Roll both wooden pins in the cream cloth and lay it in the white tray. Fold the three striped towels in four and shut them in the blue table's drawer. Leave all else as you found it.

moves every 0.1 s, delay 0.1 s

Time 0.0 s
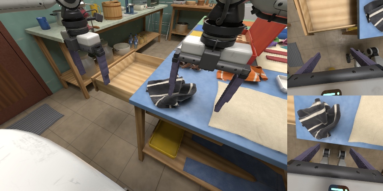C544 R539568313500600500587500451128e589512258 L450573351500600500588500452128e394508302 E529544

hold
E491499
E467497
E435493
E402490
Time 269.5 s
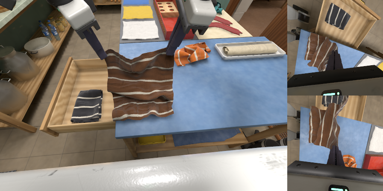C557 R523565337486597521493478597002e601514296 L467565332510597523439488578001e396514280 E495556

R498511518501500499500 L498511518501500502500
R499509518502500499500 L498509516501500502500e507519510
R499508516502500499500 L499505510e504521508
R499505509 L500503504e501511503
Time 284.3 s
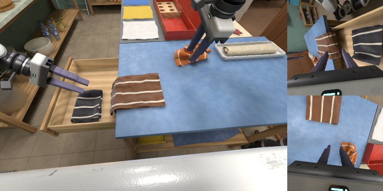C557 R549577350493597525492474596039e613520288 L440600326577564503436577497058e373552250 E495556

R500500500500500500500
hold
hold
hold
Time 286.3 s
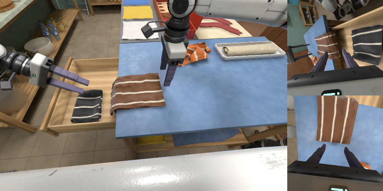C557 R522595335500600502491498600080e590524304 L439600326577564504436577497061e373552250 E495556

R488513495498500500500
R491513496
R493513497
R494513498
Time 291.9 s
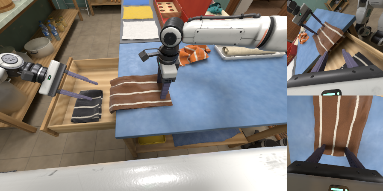C557 R522613333500600500491500600084e590533304 L447608326580559504472544415061e374554252 E495556

L505505501487489499497
L506505501487490499500
L506504501488491499500
L505504500489491499500
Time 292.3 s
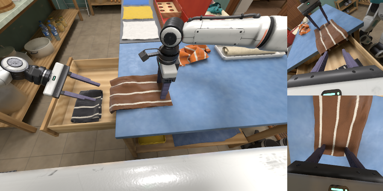C557 R522613333500600500491500600084e590533304 L449610327581559505486528405061e374554253 E495556

L506504500489491499500
L506505501490492499500e501499503
L506504501491493499500e501498503
L506503501492493499500e501499503
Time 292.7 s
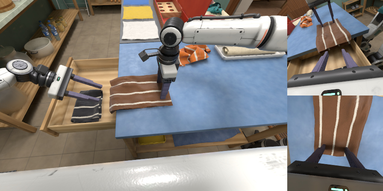C557 R522613333500600500491500600084e590533304 L452613327581558506500511401058e375554253 E495556

L506503500493494499500
L506503500494496499500
L506502501495497499500
L506502501497497500500
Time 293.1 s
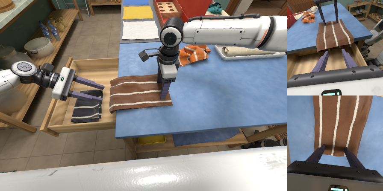C557 R522613333500600500491500600084e590533304 L455614327582557507507501400058e375554255 E495556

L506501500499498500500
L507501500
L508501501
L509500501
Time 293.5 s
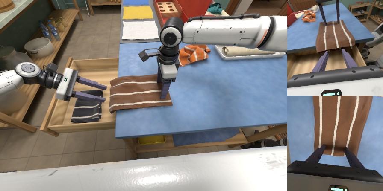C557 R522613333500600500491500600084e590533304 L458614327582557508509500400058e376555255 E495556

L510500501
L511501501
L511501500
L510501500
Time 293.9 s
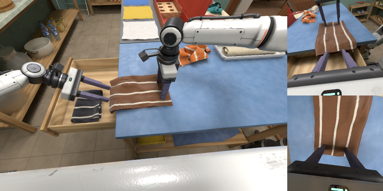C557 R522613333500600500491500600084e590533304 L462614327582557508509500400058e377556257 E495556

L510500501
L510500501
L509500501
L507501501
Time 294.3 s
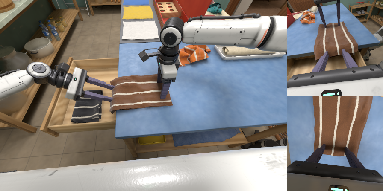C557 R522613333500600500491500600084e590533304 L466614328582557508509500400058e378556258 E495556

L505500501
L502500500
hold
hold
hold
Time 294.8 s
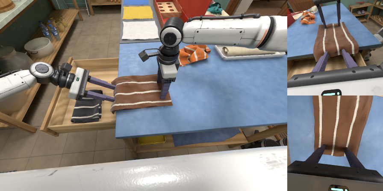C557 R522613333500600500491500600084e590533304 L468614328582557508509500400058e378557259 E495556

L500500500499500500492
hold
hold
hold
hold
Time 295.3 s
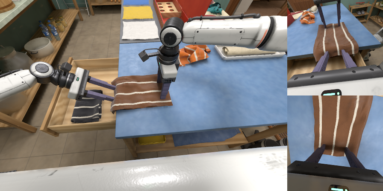C557 R522613333500600500491500600084e590533304 L468614328582557507509499400050e378557259 E495556

hold
L500499500500500500493
hold
L499499501500500500493
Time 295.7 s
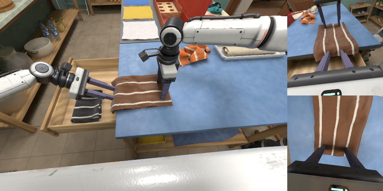C557 R522613333500600500491500600084e590533304 L468614328582557507509499400043e378556259 E495556

L499499501
L499498500500500500493
hold
L500499500500500500493
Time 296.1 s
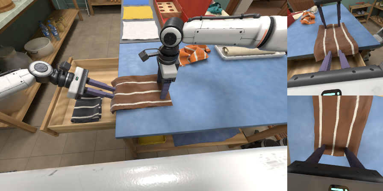C557 R522613333500600500491500600084e590533304 L467613328582557507509499400029e378556259 E495556

L499499500
L499498500500500500493
hold
hold
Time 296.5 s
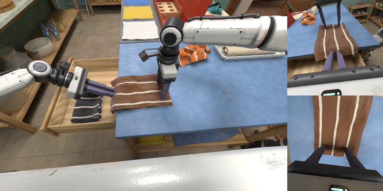C557 R522613333500600500491500600084e590533304 L467613328582557507509499400015e378556259 E495556

L499500500500500500494
L499499500
hold
hold
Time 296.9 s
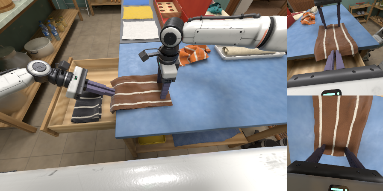C557 R522613333500600500491500600084e590533304 L467612328582557507509500400008e378556258 E495556

L500500501500500500492
hold
hold
L500500500
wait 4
L497498500502501500500
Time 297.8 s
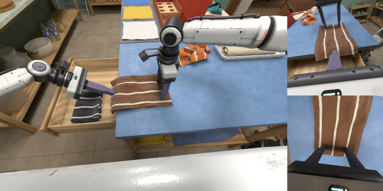C557 R522613333500600500491500600084e590533304 L467612328582557507509500400000e378556259 E495556

L494496500503502500510
L492495499504503501507e496494497
L491494499504503501508e496493497
L491493499505503500500
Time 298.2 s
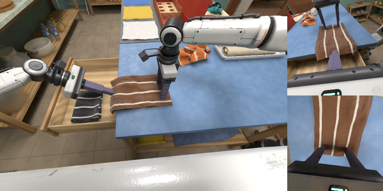C557 R522612333500600500491500600084e590533304 L465611327581558507506504400000e377554257 E495556

L490493500506504500509
L490494499506505501500
L491495499506505501500
L492496500507505500500
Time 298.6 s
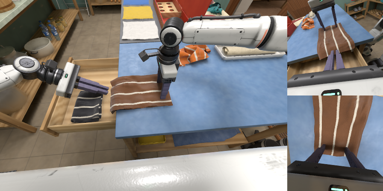C557 R522613333500600500491500600084e590533304 L460608327581558507500512401008e375553255 E495556

L494498500507505500506
L497499500507505501500
L498500500508505501503
L499501500509506501500
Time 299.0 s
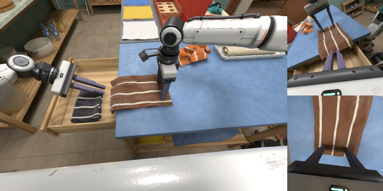C557 R522612333500600500491500600084e590533304 L458606327581558507491525403017e374553254 E495556

L499501500510507501504
L499501500511508501500
L498502500512509501504
L499502500513509501500
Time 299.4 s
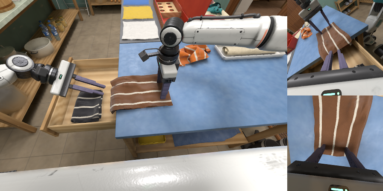C557 R522612333500600500491500600084e590533304 L457607327581558508482538409021e374554253 E495556

L499502500513509501503
L499502500513509501500e500500500
L499502501514510501504
L499502500514510501500
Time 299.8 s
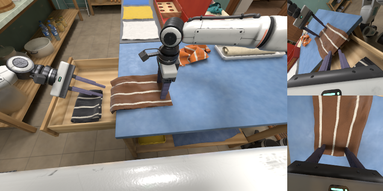C557 R522613333500600500491500600084e590533304 L456608327581558508469554422028e375555253 E495556

L499503499514510501504
L499502500514510501500
L499503500514510501504
L499503501514510501500
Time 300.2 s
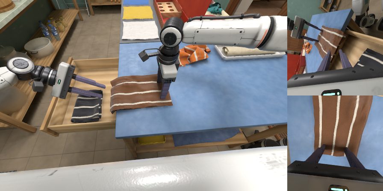C557 R522613333500600500491500600084e590533304 L456609327582557507457569442036e375557253 E495556

L500503500513509501503
L500503500512508501500
L499502500512508501504
L499503501511508501500e500499500
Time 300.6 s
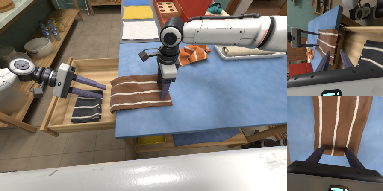C557 R522613333500600500491500600084e590533304 L456610327582557507449578464043e375558252 E495556

L500503501510507501504
L500502500509506501500
L500503499508506501503
L500503500507505501500
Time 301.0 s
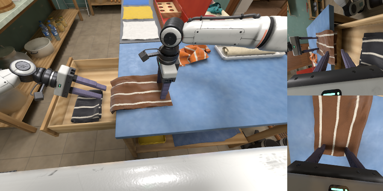C557 R522613333500600500491500600084e590533304 L455611327582557508445581483051e376559252 E495556

L500502501506504500504
L500501500504502500500
L500502500502501500500
L501502500
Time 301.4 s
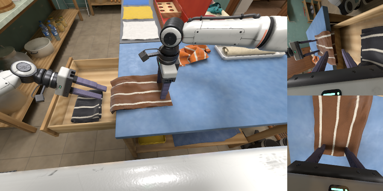C557 R522613333500600500491500600084e590533304 L455612327582557508443582494058e376560252 E495556

L504502500
L507502501
L509502501
L511502501
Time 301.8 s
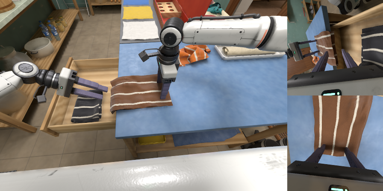C557 R522613333500600500491500600084e590533304 L457613327582557508443582495058e377561253 E495556

L512502501
L513502501
L513502501
L512502501
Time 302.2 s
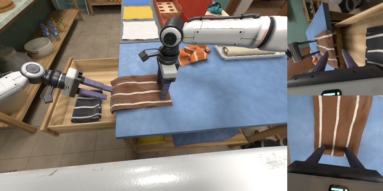C557 R522613333500600500491500600084e590533304 L462614327582557508443582494058e378562254 E495556

L511501501
L510501501
L507501501
hold
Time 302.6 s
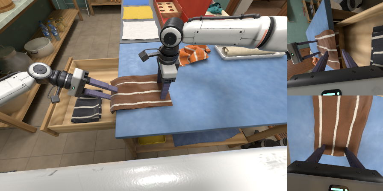C557 R522613333500600500491500600084e590533304 L468614328582557508443582494058e380563256 E495556

hold
hold
L500500500500500500493
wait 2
L500500501
hold
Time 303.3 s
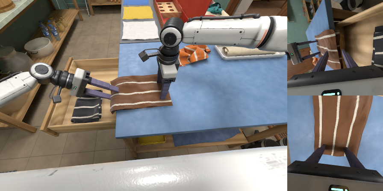C557 R522613333500600500491500600084e590533304 L468614328582557508443582494051e380563256 E495556

hold
L500499500500500500492
hold
L499499500500500500493
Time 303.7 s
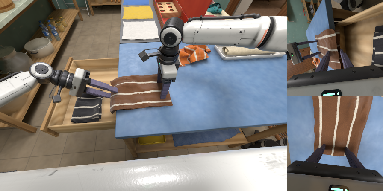C557 R522613333500600500491500600084e590533304 L468614328582557508443582494043e380563256 E495556

L499499500
L500498500500500500493
hold
L499499500500500501492
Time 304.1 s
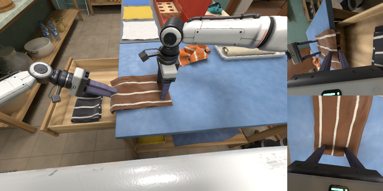C557 R522613333500600500491500600084e590533304 L468613328582557508443582494029e379563256 E495556

L499499500e499495503
L500498500500500500493
hold
hold
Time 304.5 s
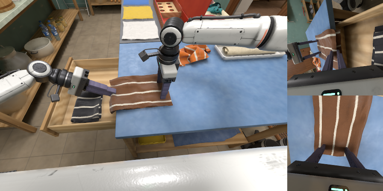C557 R522612333500600500491500600084e590533304 L467613328581558508443582495015e379561257 E495556

L500500500500500500493
L500499500
L500499500500500500493
L500499501500500500493
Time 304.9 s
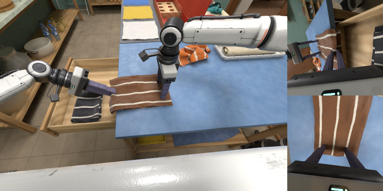C557 R522612333500600500491500600084e590533304 L467612328581557508443582495012e379561256 E495556

L500500501500500500494
L500500500500500500494
L500500500500500500494
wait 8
L500500500500500500505
hold
L500500500500500500510
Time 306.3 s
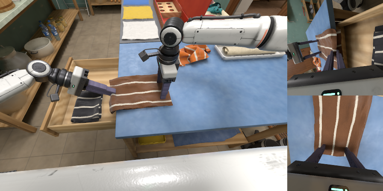C557 R522612333500600500491500600084e590533304 L467612328581557508443582495012e379561256 E495556

L500500500500500500503
L500499500
hold
L499499500
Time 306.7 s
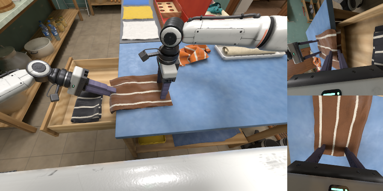C557 R522612333500600500491500600084e590533304 L467612328581557508443582495022e379561256 E495556

L497498500500500500510
L495497500500500500510
L492496499
L489495499500500500511
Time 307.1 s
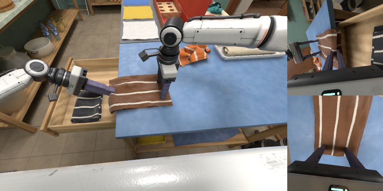C557 R522612333500600500491500600084e590533304 L466611328581557508443582495021e378560255 E495556

L488495499
L488496499499501500497
L488496499
L490496500500500500504
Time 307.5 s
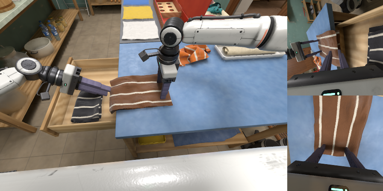C557 R522612333500600500491500600084e590533304 L461609327582557507443582495025e377559254 E495556

L493497500
L496499500500500500508
L499501500
L500503500500500500507
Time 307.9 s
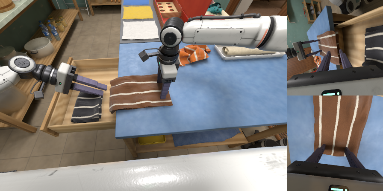C557 R522612333500600500491500600084e590533304 L458607327582557507443582495037e376558253 E495556

L501504500
L502505500500500500507
L502506500
L502507501500500500507
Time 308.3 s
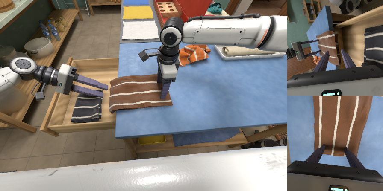C557 R522612333500600500491500600084e590533304 L458609327582557507443582495051e376559253 E495556

L502507501
L502507500500500500507
L502507500
L502507500500500500507
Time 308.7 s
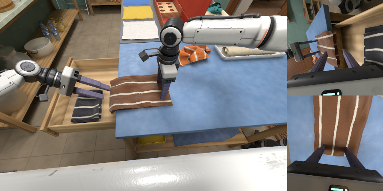C557 R522612333500600500491500600084e590533304 L459612327582557507443582495065e377561253 E495556

L502506500
L503504501500500500508
L504503501
L504502500
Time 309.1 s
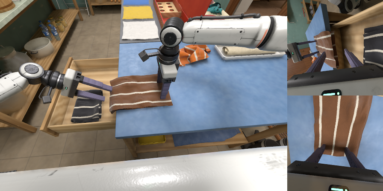C557 R522612333500600500491500600084e590533304 L460615327582557507443582495080e378562254 E495556

L505501500e500497503
L507500501
L509500502
L511500501
